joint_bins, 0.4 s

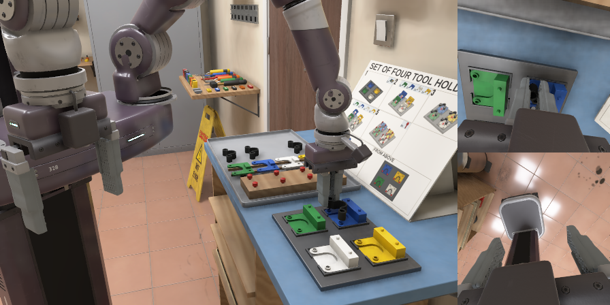R joints -7 -4 21 128 0 35 7, 312 -159 230, 0 0 -100, 0 -100 0, 94. L joints 21 39 29 90 0 22 119, 433 330 43, 1 0 -100, 65 76 1, 14. Torso joints 782. Base. Camera 706 -377 444, -56 74 -37, 81 59 -4

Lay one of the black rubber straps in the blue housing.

128 128 128 128 128 128 128 255 128 129 128 128 128 127 128 36 128 128 128 128
